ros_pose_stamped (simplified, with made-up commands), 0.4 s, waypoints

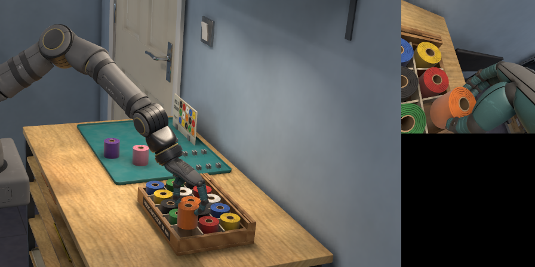R 489 -373 109, 0 0 -100, 61 -79 0, 41, tips 13 11 104, 18 65 105, 4 65 105. Base. Camera -61 -1634 803, 38 85 -35, 92 -39 7
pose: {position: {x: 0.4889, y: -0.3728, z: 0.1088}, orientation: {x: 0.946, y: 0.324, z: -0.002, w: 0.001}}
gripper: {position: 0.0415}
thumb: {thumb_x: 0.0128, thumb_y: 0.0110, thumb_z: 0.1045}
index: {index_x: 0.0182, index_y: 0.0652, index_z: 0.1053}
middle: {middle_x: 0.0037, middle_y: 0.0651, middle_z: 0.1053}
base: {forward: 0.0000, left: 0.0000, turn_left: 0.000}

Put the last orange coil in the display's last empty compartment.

pose: {position: {x: 0.4890, y: -0.3727, z: 0.0691}, orientation: {x: 0.946, y: 0.325, z: -0.001, w: 0.000}}
gripper: {position: 0.0271}
thumb: {thumb_x: 0.0136, thumb_y: 0.0285, thumb_z: 0.1014}
index: {index_x: 0.0175, index_y: 0.0547, index_z: 0.1041}
middle: {middle_x: 0.0040, middle_y: 0.0590, middle_z: 0.1041}
base: {forward: -0.0001, left: -0.0007, turn_left: 0.000}
